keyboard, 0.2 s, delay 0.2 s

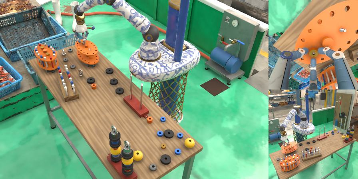R -380 1168 1853, -1 100 0, -58 0 -81, 32, tips 0 -24 147, 20 12 147, -20 12 147. Base. Camera 1326, 1 67 74, 100 -1 0

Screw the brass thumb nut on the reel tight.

> f2 q23
